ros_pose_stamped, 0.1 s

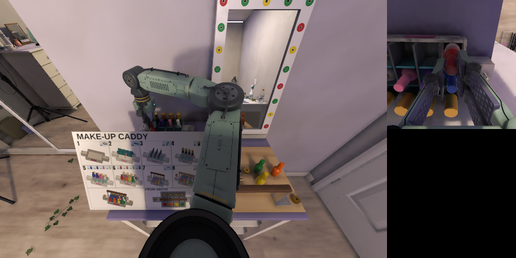R 736 221 105, 0 -2 -100, 0 100 -2, 16. Base. Camera 238 0 554, 72 0 -70, 1 -100 0
pose: {position: {x: 0.7362, y: 0.2210, z: 0.1049}, orientation: {x: -0.001, y: 1.000, z: -0.012, w: 0.002}}
gripper: {position: 0.0160}
base: {forward: 0.0000, left: 0.0000, turn_left: 0.000}

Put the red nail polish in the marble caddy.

pose: {position: {x: 0.7362, y: 0.2210, z: 0.0939}, orientation: {x: -0.001, y: 1.000, z: -0.011, w: 0.002}}
gripper: {position: 0.0110}
base: {forward: -0.0001, left: 0.0001, turn_left: 0.000}
